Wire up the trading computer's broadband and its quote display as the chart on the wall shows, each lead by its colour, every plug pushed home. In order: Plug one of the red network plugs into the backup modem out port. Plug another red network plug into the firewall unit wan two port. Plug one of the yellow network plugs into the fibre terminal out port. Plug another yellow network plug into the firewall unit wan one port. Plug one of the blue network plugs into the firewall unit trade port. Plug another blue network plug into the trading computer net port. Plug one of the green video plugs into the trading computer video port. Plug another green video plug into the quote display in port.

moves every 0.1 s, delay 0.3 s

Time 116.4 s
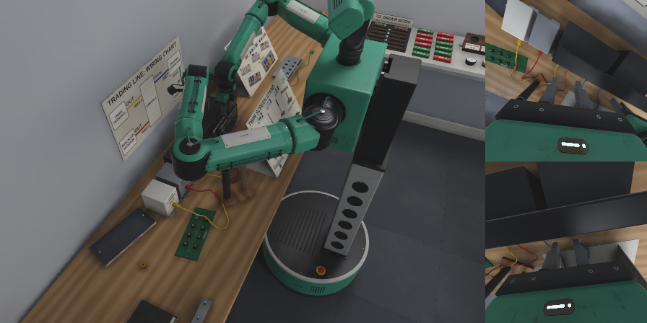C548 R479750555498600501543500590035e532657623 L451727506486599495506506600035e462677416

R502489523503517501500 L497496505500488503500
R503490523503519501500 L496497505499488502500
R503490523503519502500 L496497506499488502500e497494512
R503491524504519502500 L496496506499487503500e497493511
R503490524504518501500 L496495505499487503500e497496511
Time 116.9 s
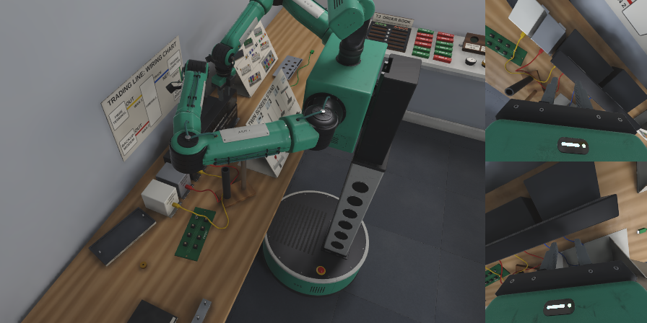C548 R478739565497600506565497576035e538649626 L449726509483598491483506598035e461675421

R503490523503518501500 L497496505499488502500e497498511
R503491523503518502500 L497497505499488502500e497499511
R503491523503518502500 L496496505500488503500e497500512
R503490523503519501500 L496496505500488503500e497500513
R503490523503519501500 L496497505499487503500e497500513
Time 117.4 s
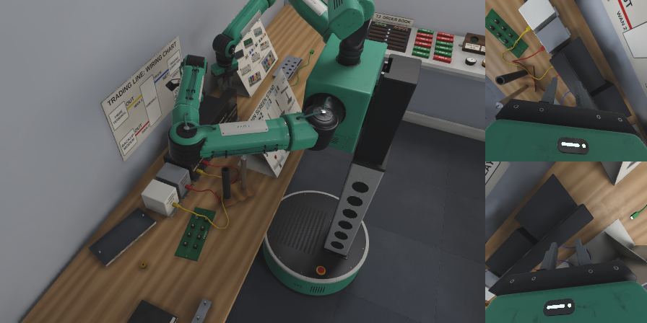C548 R479734579498599514589495546035e544644630 L446724512481597484458506590035e459673427

R502490523502518501500 L496497505499487502500e498497512
R501490524502518501500 L496496505499488502500e498498512
R502490524503518501500 L497495505499488503500e498498512
R502490523503519501500 L497495505500487503500e499491512
R501490522503519501500 L497496505500488502500e500485513
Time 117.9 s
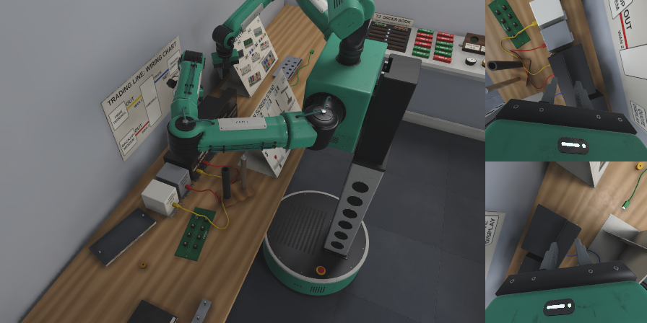C548 R480730590501598518599496516035e549640633 L443723514481596479439505579035e458672433

R501490523503518501500 L496496505499488502500e500487512
R501491524503518501500 L497497505499488503500
R500490523502518501500 L497497505499488503500e500492512
R500490522502518501500e503504505 L497497504500489502500e501489511
R501491520502517501500e503510508 L498496503500491502500e501490510
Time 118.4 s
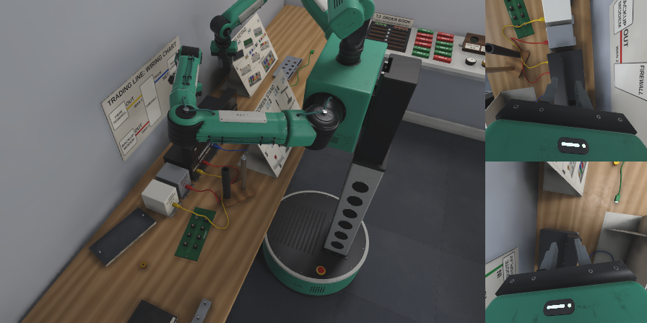C548 R481724604507597522597498478035e553637634 L441721517482595473421502561035e458666439

R501494515502512501500e501509506 L500497502500494501500e500496508
R501495509502507500500 L499498501500496501500
R501497504501504500500 L500499500
hold
R501499499
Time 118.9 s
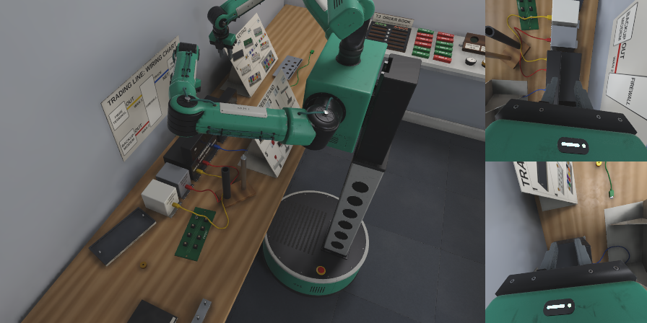C548 R481721614512597523588500453035e556639637 L439719519483594471413500549035e459662442

hold
hold
hold
L501499499
R501499498 L501499498
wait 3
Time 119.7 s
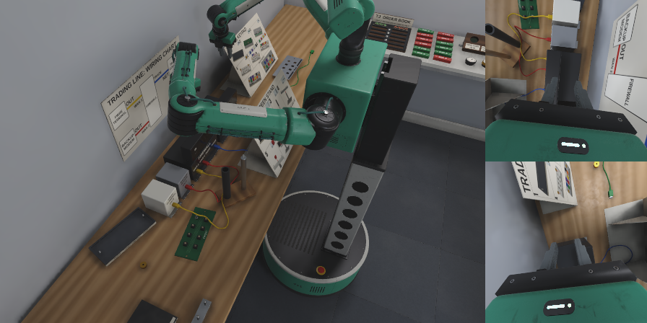C548 R480721614512597523588500452035e556639637 L439720519483594470412499548035e459662442

hold
B499497500
B497491500
B494485500
L503498502 B492478500
B490472500
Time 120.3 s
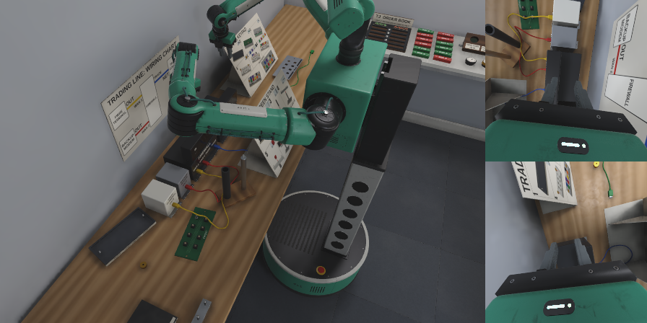C548 R481721614512597523588500452035e557639638 L439720519483594471412500548035e460662443

B487466500
B485461499
B483456499
B482452500
B480447500
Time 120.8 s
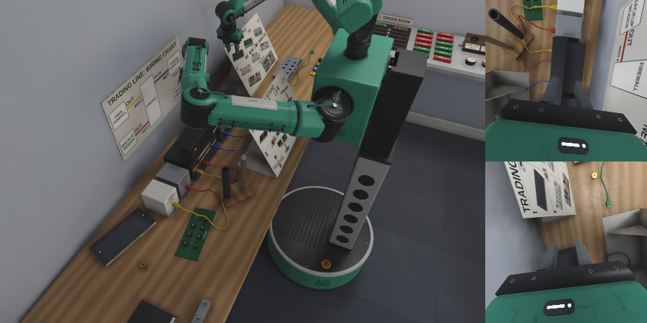C548 R494721627512597523588500452035e569639650 L452720532483594471413500548035e472662456

B479443499
B477439499
B476436500
B476435500
B475434499
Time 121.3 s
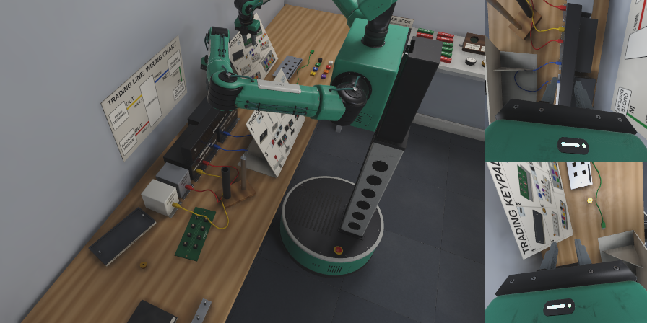C548 R513721647512597523588500452035e591639673 L471720552483594471413499549035e494662478

B474432499
B474431499
B475432499
B475432499
B475433500
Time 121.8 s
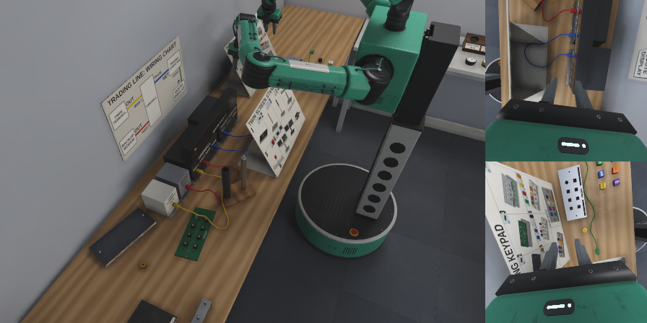C548 R544721677512597523588500452035e619639700 L502719582483594471413499549035e521662505

B476436500
B476438499
B478441499
B479445500
B481449500
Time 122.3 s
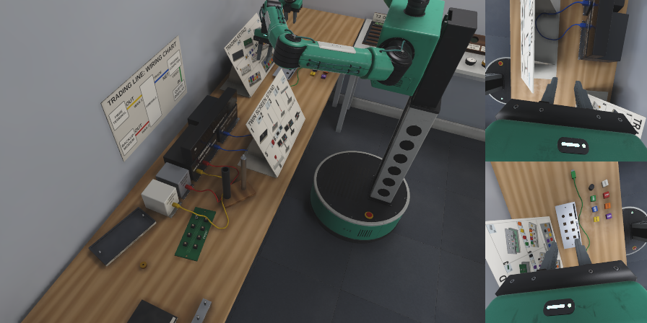C548 R571721704512597522587500451035e646639727 L529720610483594471413499549035e548662532

B483453499
B485459499
B486464500
B489470500
B491476500
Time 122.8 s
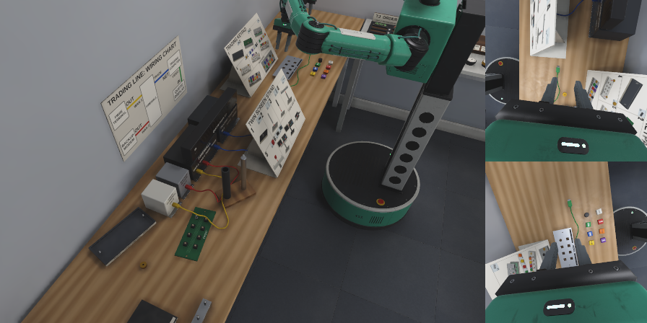C548 R590721723512597522587500451035e667639747 L548719629483594471413499549035e568662553

B493482500
B495488500
hold
hold
hold
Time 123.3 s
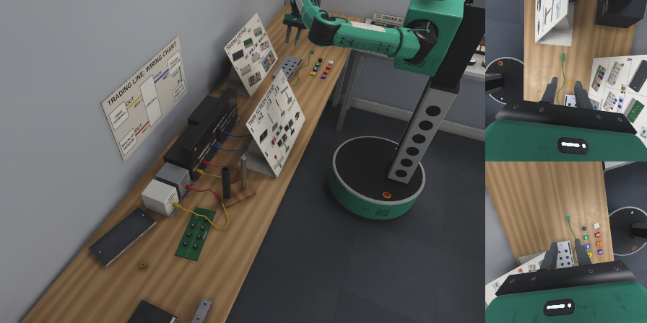C548 R601721734512597522587500451035e676639756 L558719639483594470413499549035e577662562

hold
hold
hold
hold
hold
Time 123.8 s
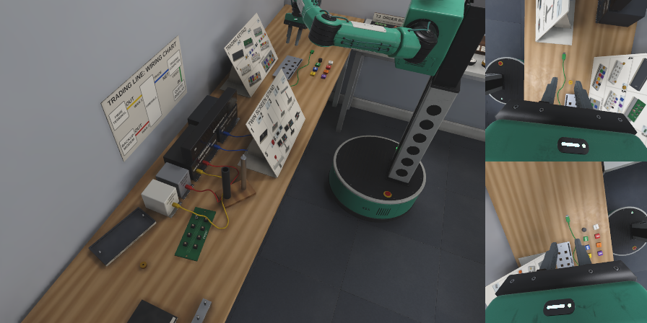C548 R600721733513597523587500451035e676639756 L558720639483594471413500549035e577662562

R502506500 L499506496
R503514502 L498514493500499500500
R504525504500499500500 L496525488
R505535506500498500500e495524509 L495535484500498500500
R507542507500498500500e496533513 L493542481500498500500
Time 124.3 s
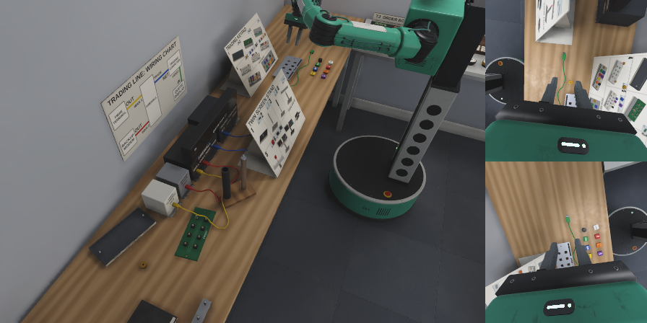C548 R601724734512597523587500451035e676641756 L558722637483594470413500549035e577664561

R508546508 L493544481500498500500
R507546507500498500500 L493545480500498500500e499522490
R507547507e495532508 L493546479500498500500e500521490
R507547507500498501500e498539510 L492546479500498500500e500521491
R507547508 L493545481500498500500e500523494
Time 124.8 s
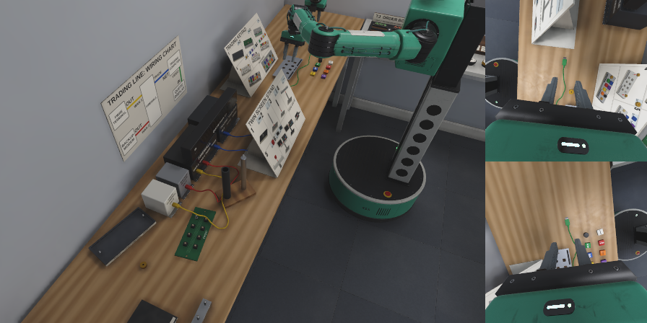C548 R604746738512597523589500454035e674654762 L553745628484594470411500546035e576675554

R506547507500499500500e498517502 L494546484e501523496
R505547506500499500500e493529500 L496547487500499500500e500524501
R504544505e497541504 L497546490e500524503
R504540505e498539502 L498542494e501522504
R503530504 L500532497501500501500e500517507
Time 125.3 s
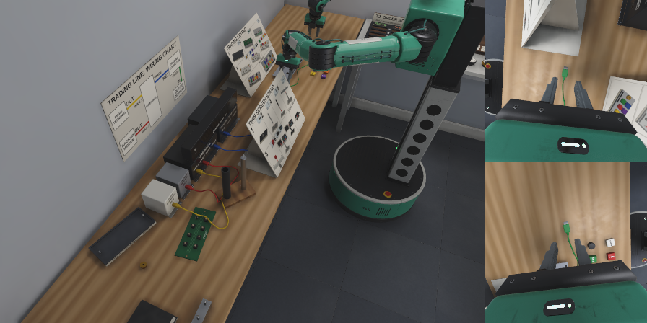C548 R607772742512597523590500457035e672671764 L549771619486594469410501543035e577687550

R502519501 L501520498
R501507500 L501508498
L501502498
R501499500
hold
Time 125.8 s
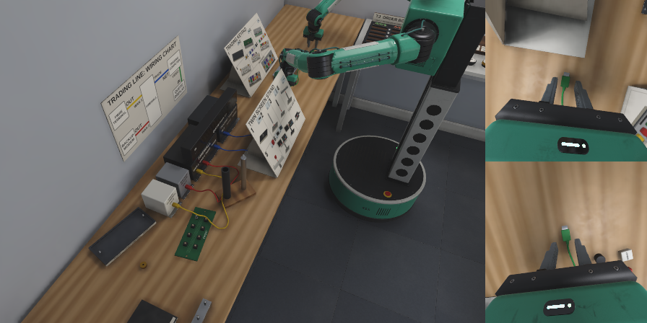C548 R608787743512597523590500457035e672682765 L548786617485594469410500543035e577694552

R501500500
R501504500 L501503501
R502509500 L501507503
R502514501 L502512504
R502517502 L502515504
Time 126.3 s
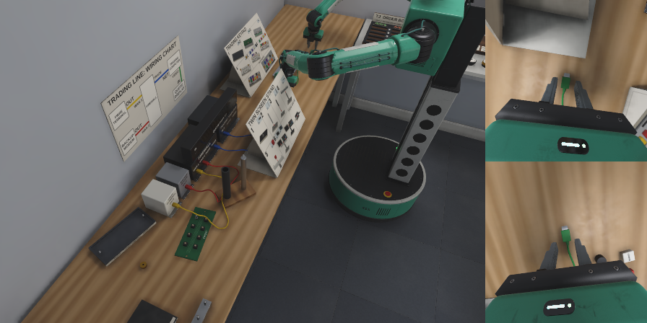C548 R608788743511597523590500457035e671683765 L548787617485594469410500543035e577694552

R501516501 L501515502
R501513500 L501512500
R501509499 L501508499
R501505499 L501504500500500500500
hold
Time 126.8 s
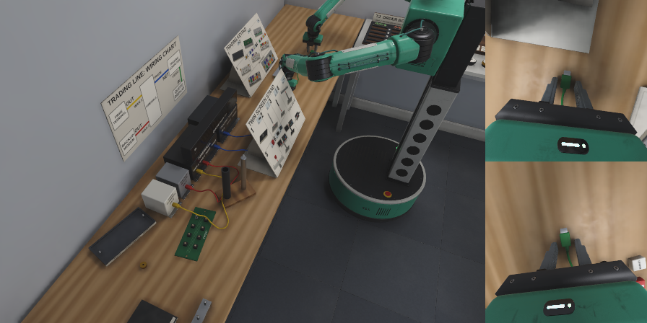C548 R608797744512597523590500457035e670688764 L548795618485594469410500543035e577699555

L501502500
hold
hold
R501503499500500501465 L501502500500501499465
hold
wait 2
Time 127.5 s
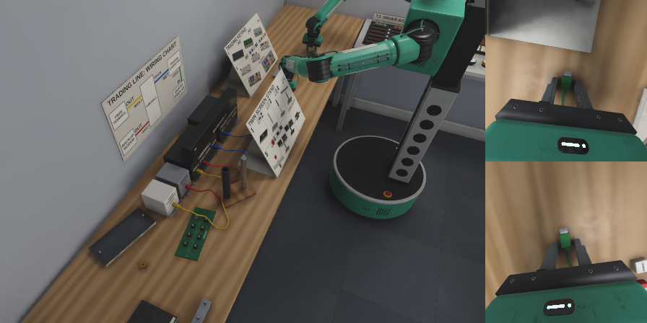C548 R609797744511597524590500457032e670688764 L548795618485594469410500543033e577700555

R499501500 L502499500
R499497500 L502495500
R499488499500499500500 L501486501
R500476498500498500500 L502475502500501500500e498485499
R500464496500495500500 L503464503500504501500
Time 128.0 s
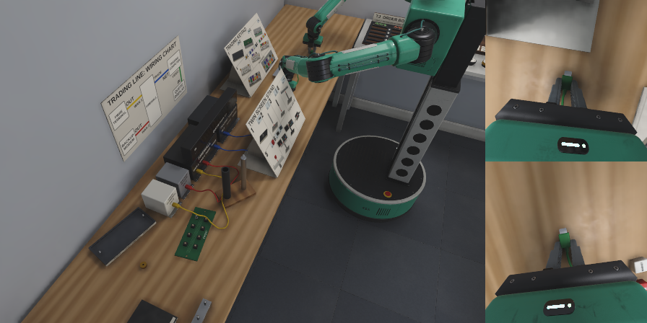C548 R608797744511597523590500457019e670688764 L548795619486594469410500543019e577700555

R500457496500492500500 L503456505500507500500
R499454493500489500500 L504454504500509500500
R499454489500486500500e505473501 L504454502500512500500e501475493
R500456484500484500500e503473499 L505457498500514500500e502475488
R502460478500483500500 L507460493500516500500e504477483
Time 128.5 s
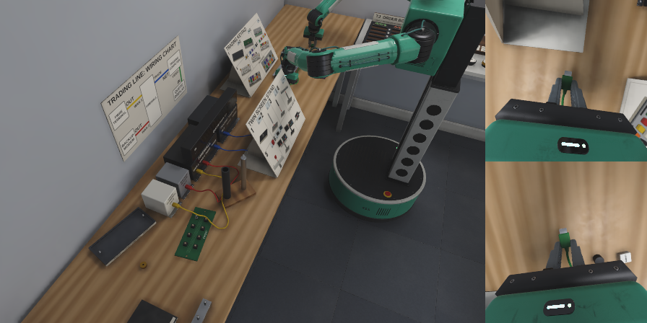C548 R607778742508597524595500468019e674678766 L550776621482594471414500552019e577689551

R502464473500483500500 L509464489500517500500
R502466470500483499500 L509465487500517500500
R503467469500483499500 L509467487500517500500
R503466469500482500500 L509467487500518500500
R503467470500482500500 L509466487500518500500
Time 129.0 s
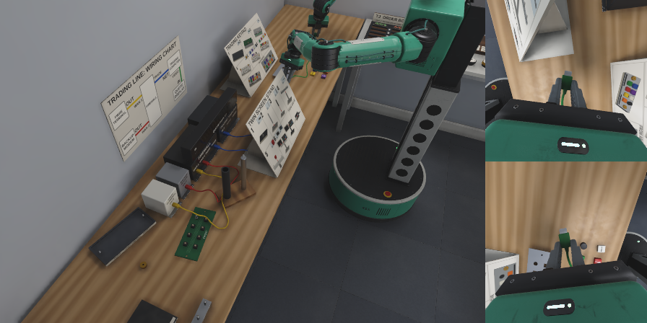C548 R607757730500597526600500499019e675664765 L553755617475594477433500575019e579677540

R503467470500483500500 L509466486500518500500e512486476
R503467470500483500500 L509467486500517500500e514484474
R503467470500482500500 L508467486500517501500
R503467469500482500500e495481489 L508467485500518501500
R503466469500483500500 L508466485500518500500
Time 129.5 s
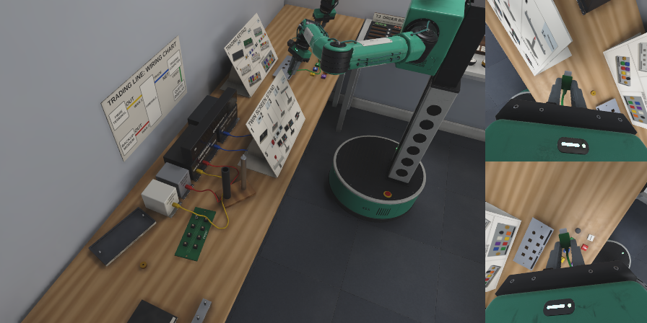C548 R608739713491597524595500531019e674655762 L557737609469594487462500592019e586669525

R503466469500483500500 L508467484500517500500
R503468470500482500500 L508467485499517500500
R503467470500482500500 L508466485499518500500
R503467470500483500500 L508466485500518501500
R504467469500483500500 L509466485500518501500
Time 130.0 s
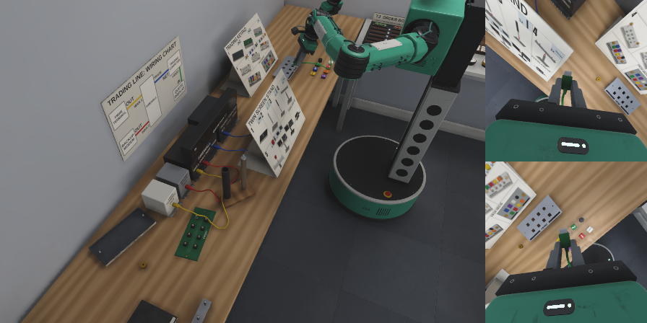C548 R609723698485597521581500558019e673645756 L561721602466594497491500600019e596666510

R504467470500482500500e496484486 L509467485500517500500
R504468471500483500500 L509468486500516500500
R503469472500484500500 L508469486500516500500
R503475477500487500500 L507475489499514500500
R502483485500491500500 L505482493499509500500
